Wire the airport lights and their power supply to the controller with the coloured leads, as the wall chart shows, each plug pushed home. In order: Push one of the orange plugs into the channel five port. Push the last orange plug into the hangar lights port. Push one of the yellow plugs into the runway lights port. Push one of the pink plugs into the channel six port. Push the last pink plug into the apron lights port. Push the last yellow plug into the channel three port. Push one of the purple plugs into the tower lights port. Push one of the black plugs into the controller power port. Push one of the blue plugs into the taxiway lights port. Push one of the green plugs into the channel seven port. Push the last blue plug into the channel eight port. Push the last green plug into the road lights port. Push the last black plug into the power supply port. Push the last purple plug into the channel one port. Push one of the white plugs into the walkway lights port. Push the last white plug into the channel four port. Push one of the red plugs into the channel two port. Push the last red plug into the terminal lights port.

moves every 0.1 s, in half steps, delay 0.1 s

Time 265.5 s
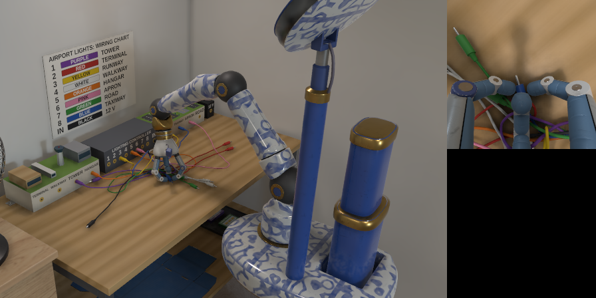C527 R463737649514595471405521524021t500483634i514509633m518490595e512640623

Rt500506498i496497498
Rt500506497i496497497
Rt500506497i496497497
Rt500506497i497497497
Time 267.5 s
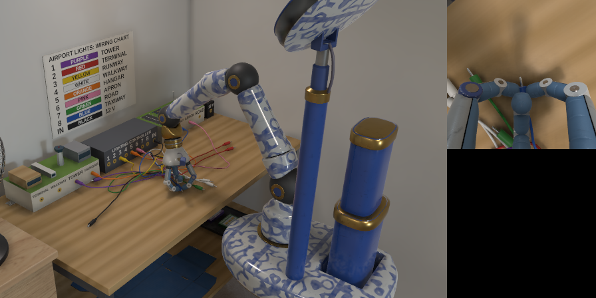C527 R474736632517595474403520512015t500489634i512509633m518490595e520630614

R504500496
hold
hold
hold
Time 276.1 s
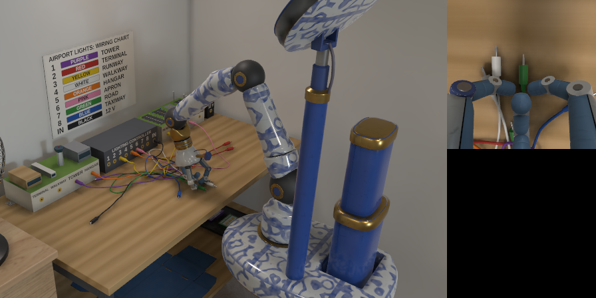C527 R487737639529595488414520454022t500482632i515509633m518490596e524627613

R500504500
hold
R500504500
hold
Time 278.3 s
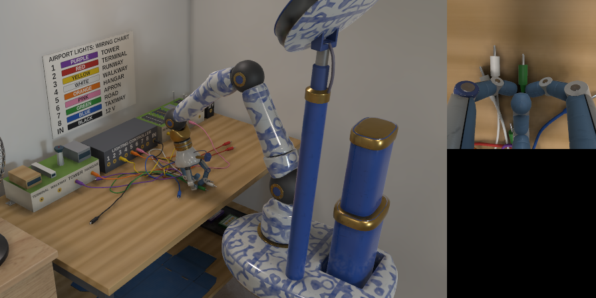C527 R487738639529595488414520454017t500485633i512507631m518490596e524628613

Rt500505498i497498499
Rt500505498i497498499
Rt500506497
Ri498497498
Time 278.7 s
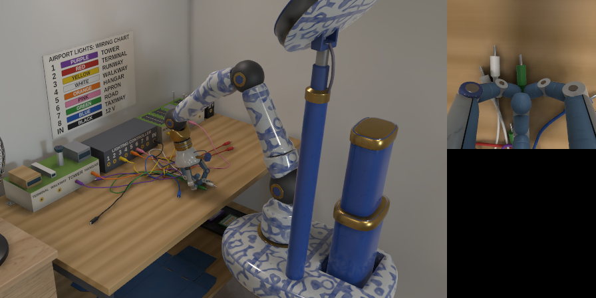C527 R487738639529595488414520454012t500491631i510507631m518490596e524628613

Rt500503498i498497498
hold
hold
hold
R517490491
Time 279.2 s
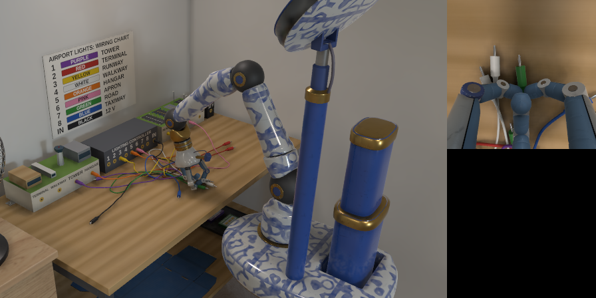C527 R487738639529595488414520454011t500492631i510507631m518490596e524628613

R535482478
R555476464499506501500
R561478457497516500500
R543478461496544501500
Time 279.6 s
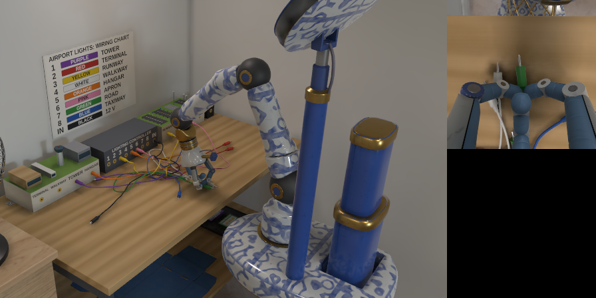C527 R493735635528595488413520455011t500492631i510507631m518490596e529624609

R512480473496570501500
R490482485494584503500
R483484489494586503500
R480486492496586504500
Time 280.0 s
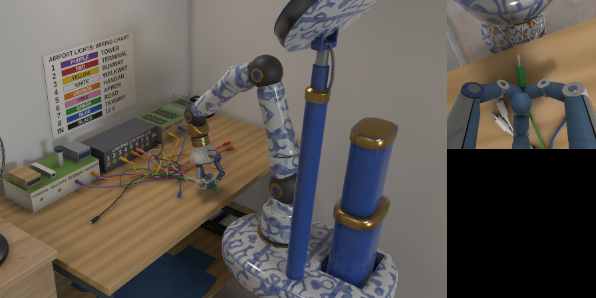C527 R497731628518595476402517495011t500492631i510507631m518490596e536620604

R479488496497586503500
R480490500497586500500
R482490502497586500500
R482490502499586501500
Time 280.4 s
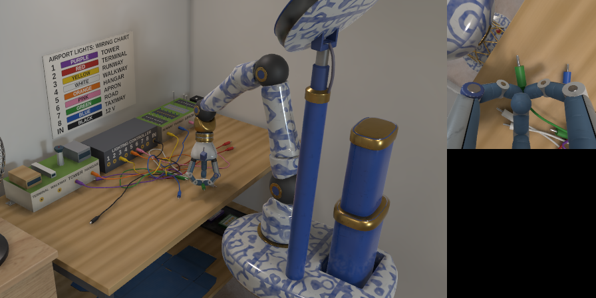C527 R493728627498595469417516553011t500492631i510507631m518490596e540619602

R483490503499586501500
R483492506499586501500
R485494510499586501500
R486496512499586501500
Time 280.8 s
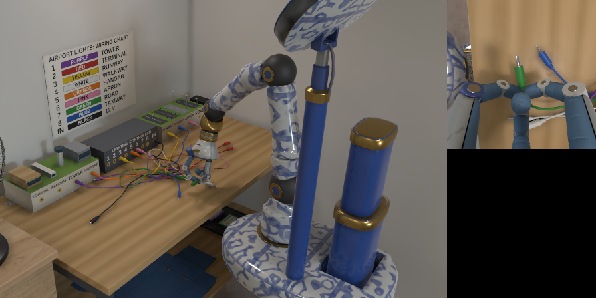C527 R488726628479595475464517592011t500492631i510507631m518490596e544617596

R489496514497586503500
R489496517499586504500
R489496520500586503500
R491496527500586503500
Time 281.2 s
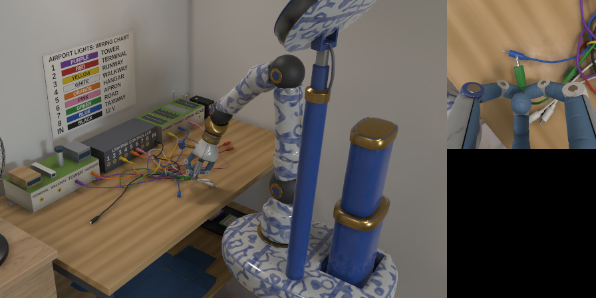C527 R485726631466594491524518595011t500492631i510507631m518490596e549615591

R491498536500586503500
R492498545503586503500
R491498558503584503500
R486498578504576504500
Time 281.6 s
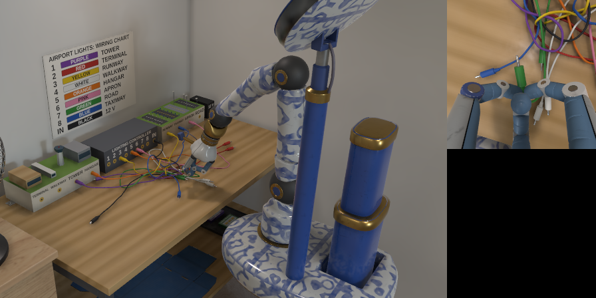C527 R483725639465593513575519564011t500492631i510507631m518490596e551615588

R476498597504564504500
R464498607507540504500
R454498608507514504500
R440498603509492506500
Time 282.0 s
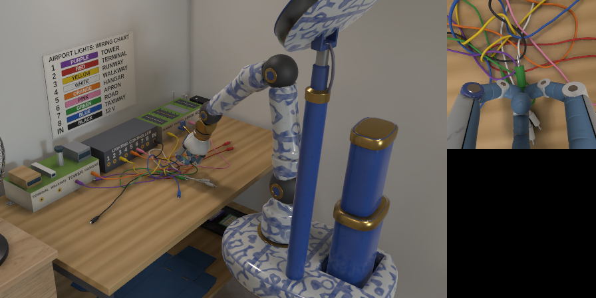C527 R478725658471591529594521526011t500492631i510507631m518489596e543617596

R427500593510478507500
R415504579510474510500
R409508568510476513500e467538577
R413518552509482508500e464542568
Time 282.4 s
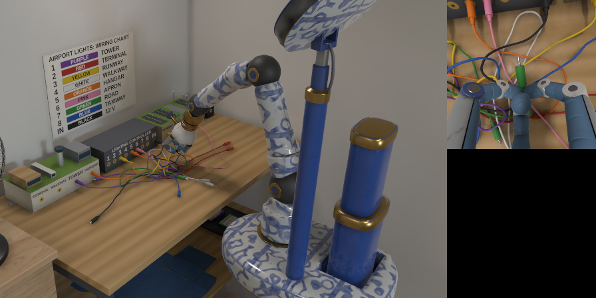C527 R464725677464589530590524536011t500492631i510507631m518489596e534623611

R426526537503486503500e458542554
R442532519499492496500e454540539
R462534511494496492500e459536528
R480524506496498493500
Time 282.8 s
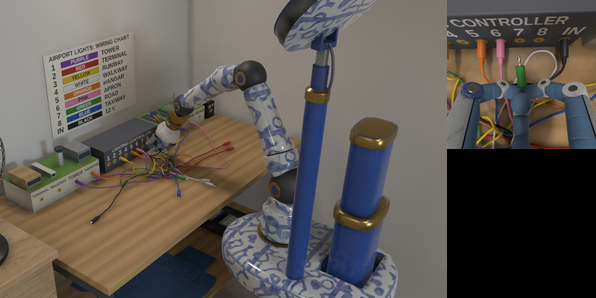C527 R448729685460587528586525545011t500492631i510507631m518489596e525631623

R493510502
hold
hold
hold
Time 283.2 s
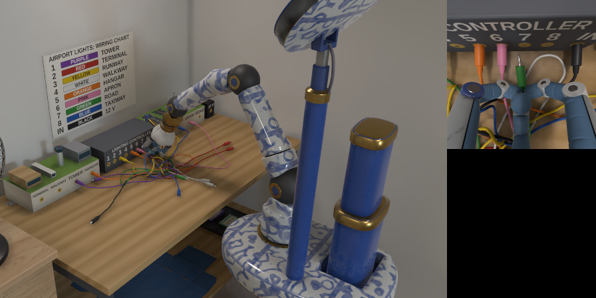C527 R446733686463589526586523545011t500492631i510507631m518489596e522634625

R497498506496500493500
R496496510491500489500
R495496511488498486500
R496494510490498485500
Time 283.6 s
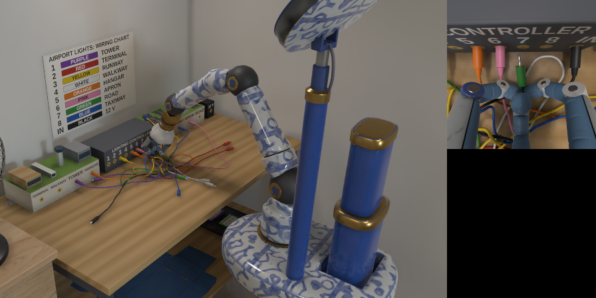C527 R445732687467591523587521545011t500492631i510507631m518489596e520636626

R496496510491500486500
R496498507493500490500
R496498507496500493500
R493498504499500499500
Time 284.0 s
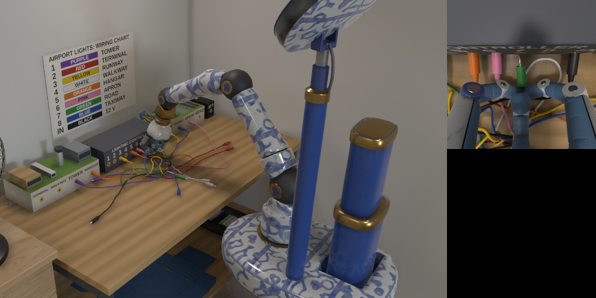C527 R445732689475595517588516544011t500492631i510507631m518489596e516640628

R492500503507498510500
R492500500516494521500
R491498497519492527500
R494498497516494527500
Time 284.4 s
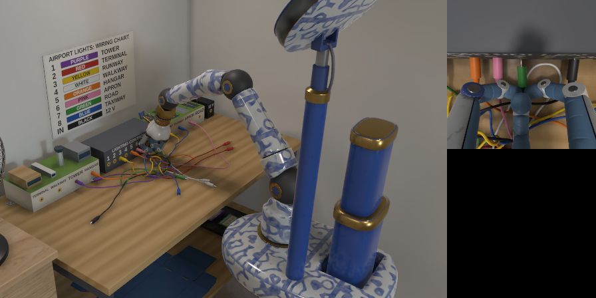C527 R443732689469593520587518546011t500493630i509508630m518489596e518639628

R496500499509496517500
R497500500504498507500
R499500501
hold
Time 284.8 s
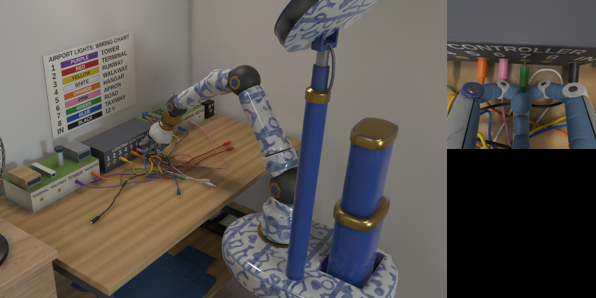C527 R442731689457587526582525551010t500493630i509508630m518489596e522636627

R497500503497498500500
R494500503496488501500
R492500506494480503500
R489502509494478503500
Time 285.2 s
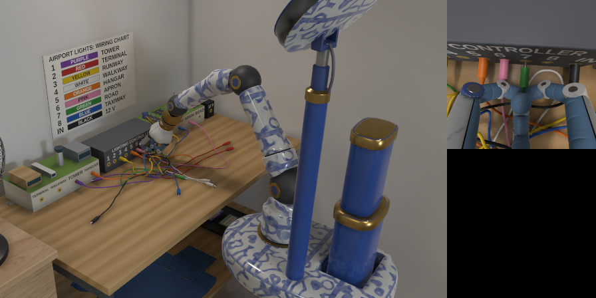C527 R442731689456587524580526553010t500493630i508508630m518489596e523637629

R487502510494482503500
R487500507496488501500
R487500507
R486500509499500501500
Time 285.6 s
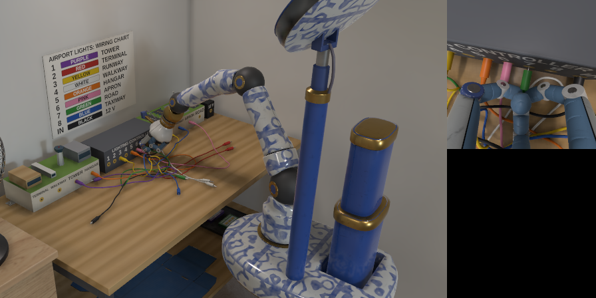C527 R440732690453587515573529562010t500492630i506509629m518489596e526640635

R485502510
R483502509
R486500509
R486500509
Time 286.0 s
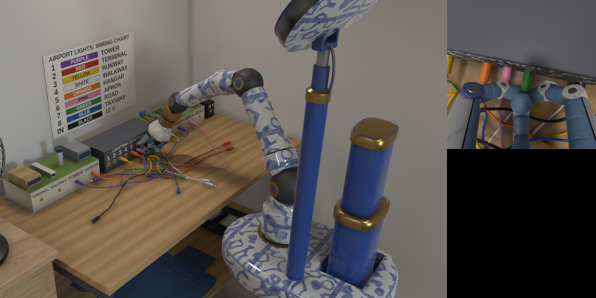C527 R439732690452587515573530562010t500493630i505510628m518489596e525641636

Rt500501500i501496501
R490500507
R496500504
R499500501
R503500500
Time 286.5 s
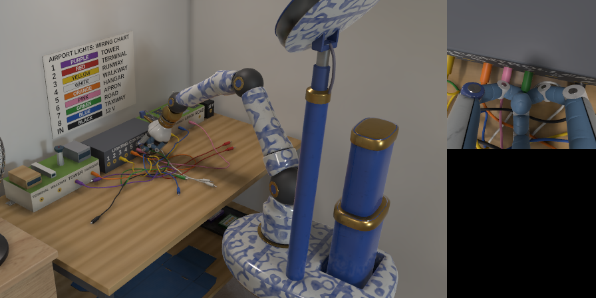C527 R439732690452586515573530562010t500493629i505510628m518489596e525641636

R506500497
R507500496
hold
hold
